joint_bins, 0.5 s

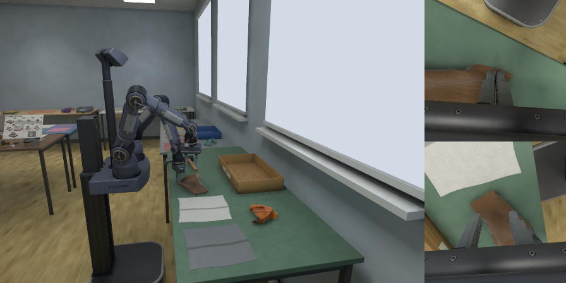R joints 11 19 9 106 -21 56 -66, 433 -248 201, 2 10 -99, -97 24 0, 42. L joints -46 61 -15 108 -6 25 63, 363 -30 14, -1 0 -100, -36 93 0, 2. Torso joints 594. Base. Camera 313 -1622 688, 17 95 -25, 99 -17 0

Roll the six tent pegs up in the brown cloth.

128 128 128 128 128 128 128 97 130 107 129 123 123 151 116 13 128 128 128 128
